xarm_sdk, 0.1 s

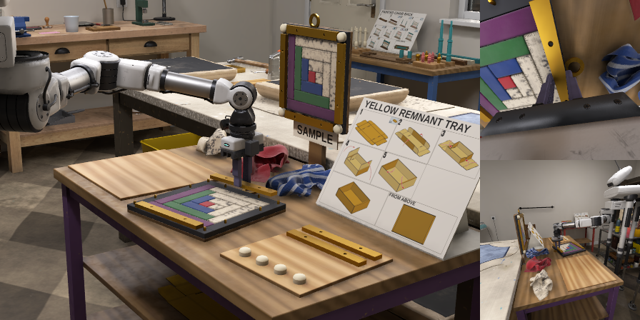R 771 195 54, 0 1 -100, 86 51 1, 23. Base. Camera 297 -1573 642, 25 93 -28, 97 -25 0
arm.set_servo_cartesian([770.9, 195.3, 54.2, 179.6, -0.3, 120.9])
arm.set_gripper_position(178)
base.move(0.0, 0.0, 0.0)

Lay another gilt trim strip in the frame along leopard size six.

arm.set_servo_cartesian([770.5, 197.3, 49.2, 179.6, -0.4, 120.9])
arm.set_gripper_position(0)
